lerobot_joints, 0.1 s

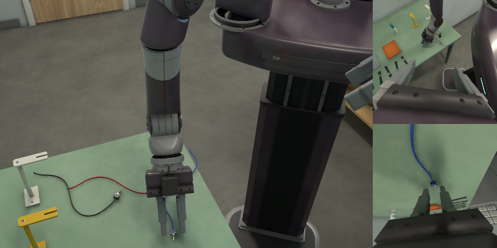R joints 25 33 86 60 -49 -36 2, 411 -244 931, 56 23 -80, -38 92 0, 28. L joints 1 -5 22 142 74 45 13, 274 42 1248, 9 -68 -73, -97 10 -21, 94. Torso joints 929. Camera 864 -91 1638, -72 -20 -66, -26 97 0
{"right_j1.pos": 25.3, "right_j2.pos": 32.9, "right_j3.pos": 85.9, "right_j4.pos": 59.8, "right_j5.pos": -49.2, "right_j6.pos": -36.3, "right_j7.pos": 2.0, "right_grip.pos": 30, "left_j1.pos": 1.1, "left_j2.pos": -5.5, "left_j3.pos": 22.5, "left_j4.pos": 142.1, "left_j5.pos": 74.2, "left_j6.pos": 44.7, "left_j7.pos": 12.6, "left_grip.pos": 100, "t1.pos": 929.1}

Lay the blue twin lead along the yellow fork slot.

{"right_j1.pos": 24.8, "right_j2.pos": 36.0, "right_j3.pos": 84.1, "right_j4.pos": 59.4, "right_j5.pos": -47.7, "right_j6.pos": -35.6, "right_j7.pos": 0.7, "right_grip.pos": 30, "left_j1.pos": 1.1, "left_j2.pos": -5.2, "left_j3.pos": 22.1, "left_j4.pos": 142.3, "left_j5.pos": 74.4, "left_j6.pos": 44.7, "left_j7.pos": 12.3, "left_grip.pos": 100, "t1.pos": 929.5}
